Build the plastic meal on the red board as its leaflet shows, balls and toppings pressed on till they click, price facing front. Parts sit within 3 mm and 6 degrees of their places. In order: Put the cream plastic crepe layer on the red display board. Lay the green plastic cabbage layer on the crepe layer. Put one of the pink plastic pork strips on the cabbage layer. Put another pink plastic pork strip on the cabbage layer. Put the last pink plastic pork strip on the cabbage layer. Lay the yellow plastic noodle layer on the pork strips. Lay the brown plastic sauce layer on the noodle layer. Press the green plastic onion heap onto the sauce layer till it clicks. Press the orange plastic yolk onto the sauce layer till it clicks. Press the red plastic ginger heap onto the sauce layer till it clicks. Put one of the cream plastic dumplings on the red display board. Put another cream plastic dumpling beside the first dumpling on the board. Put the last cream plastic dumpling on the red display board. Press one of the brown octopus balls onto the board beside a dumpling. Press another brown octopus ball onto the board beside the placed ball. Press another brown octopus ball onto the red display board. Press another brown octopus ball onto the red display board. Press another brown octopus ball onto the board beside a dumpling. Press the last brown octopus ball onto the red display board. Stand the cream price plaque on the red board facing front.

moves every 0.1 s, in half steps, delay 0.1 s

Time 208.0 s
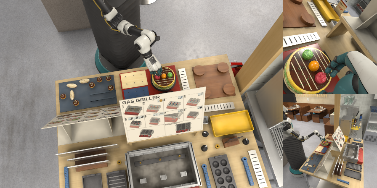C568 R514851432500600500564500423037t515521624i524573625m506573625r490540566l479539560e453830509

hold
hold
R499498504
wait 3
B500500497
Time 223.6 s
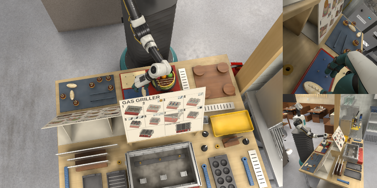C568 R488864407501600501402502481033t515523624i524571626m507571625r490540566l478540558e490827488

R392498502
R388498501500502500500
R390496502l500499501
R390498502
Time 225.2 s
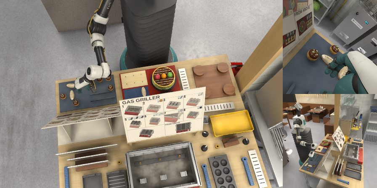C568 R397865405500600501401500483034t515523624i524571626m507571625r490540566l478539560e421819491

R402496501
R427496501
R456496501
R481496501
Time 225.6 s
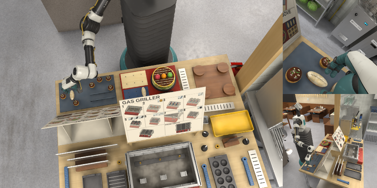C568 R381866405500600501401501483034t515523624i524571626m507571625r490540566l478539560e415813491

hold
hold
hold
R497524495
R495548488498500501500
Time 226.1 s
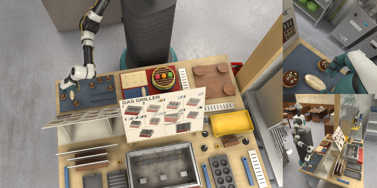C568 R380866405500600501401500483034t515523624i524571626m507571625r490540566l478539560e416813490

R501556490
R503544495
R502528499
R501516502
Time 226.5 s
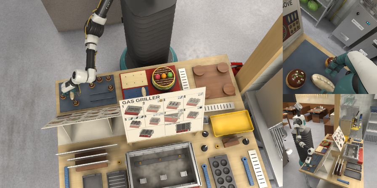C568 R379877403500600500401500483033t515523624i524571626m507571625r490540566l478539560e424816486

R501504502
Ri500501500
hold
Rt500505500i500494500m500495500
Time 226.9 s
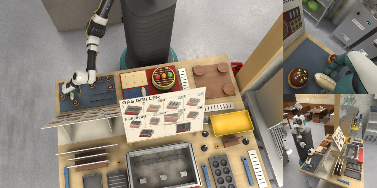C568 R379878403499600499401499483034t515523624i524571626m507571625r490540566l478539560e424816486

hold
Ri500494500m500495500
Rt500505500i500493500m500495500
Rt500505500i500493500m500495500
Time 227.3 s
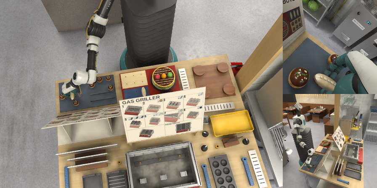C568 R379878402500600499401499483025t514525625i524564626m507565625r490540566l478539560e424816486

Rt501501500i500498499m500498500
Rt501507498i499497498m499499499
Rt501513497i499494498m499497498r500500497l501501498
R503500505t502518496i499492498m500495498
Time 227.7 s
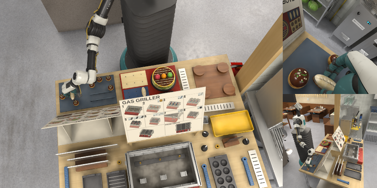C568 R379878402500600499401499483023t515526625i524563625m506564625r490540565l479539559e424816486

R501490504r500500497l501501497
R501474504t502516496i498491498m500494498r500500497
R501442502i498491497m499493497l500500498
R503420503r500500497l500500498
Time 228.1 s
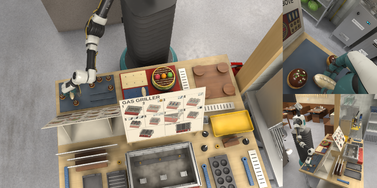C568 R379873403499600500401499483022t515527625i524563626m506564625r490540561l479540556e421815487

R503436503
Rr500501497l500501498
hold
Rr500501497l500501498
